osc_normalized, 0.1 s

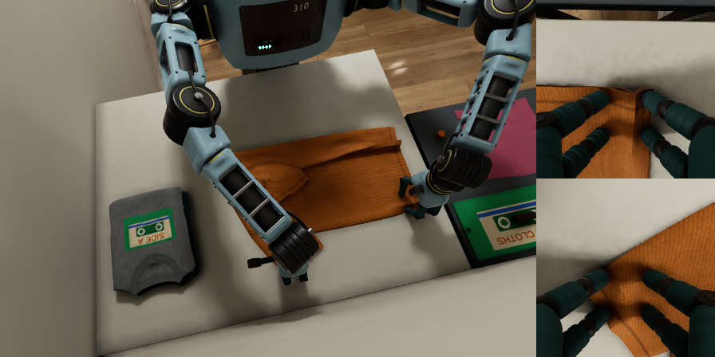R 618 -101 16, 0 0 -100, -100 0 0, 28, tips 19 -22 131, 19 22 131, -19 22 131, -19 -23 131. L 542 242 16, 0 0 -100, 100 0 0, 27, tips 19 21 131, 19 -22 131, -19 -22 131, -19 22 131. Base. Camera 677 -139 754, -35 4 -93, 21 98 -4

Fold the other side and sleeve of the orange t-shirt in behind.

[-0.010, 0.005, 0.000, 0.000, 0.000, 0.000, 0.67, 0.000, 0.007, 0.000, 0.000, -0.007, 0.000, 0.000, -0.007, 0.000, 0.000, 0.006, 0.000, -0.005, 0.000, 0.000, 0.000, 0.000, 0.000, 0.66, 0.000, -0.008, 0.000, 0.000, 0.000, 0.000, 0.000, 0.007, 0.000, 0.000, -0.008, 0.000, 0.000, 0.000, 0.000]
